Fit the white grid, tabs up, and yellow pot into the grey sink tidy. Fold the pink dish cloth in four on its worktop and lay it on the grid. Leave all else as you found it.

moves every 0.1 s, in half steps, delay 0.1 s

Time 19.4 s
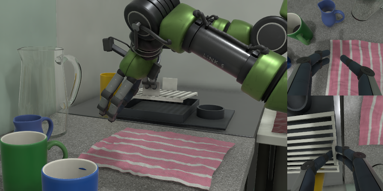C511 R508551539499600495467495406000t500490644i512507646m488507646e583510496 L487548443456588516537502593026t500522646i512479646m488479646e579526382

R502520498
R502520498
R502520498
R502516500
R504514502
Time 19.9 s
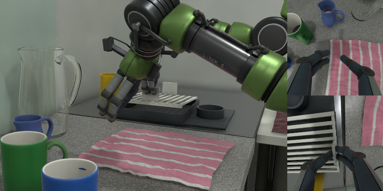C511 R508555539499600496467496406000t500490644i512507646m488507646e583511495 L487548443456588516537502593026t500522646i512479646m488479646e579526382

R504510504
R504512504502500500500
R504516500504500500500
R502522498508500499500
R501528494510500497500
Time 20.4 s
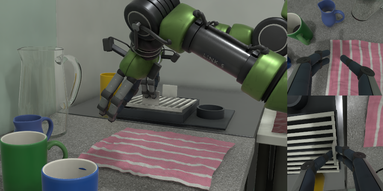C511 R508559540499600497467497406000t500490644i512507646m488507646e584511496 L487548443456588516537502593026t500522646i512479646m488479646e579526382

R499532494512500497500
R499532492510500497500
R501528492510500497500
R501518494
hold
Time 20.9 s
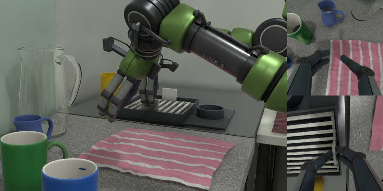C511 R508565539501600504467504406000t500490644i512507646m488507646e584512494 L487548443456588516537502593026t500522646i512479646m488479646e579526382

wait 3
Rt500516492i500486493m500486493
Rt500501500i500499500m500499500
Rt500499500i500501500m500501500
Rt500498500i500503500m500503500
Rt500497500i500504500m500504500
Rt500492500i500510500m500510500
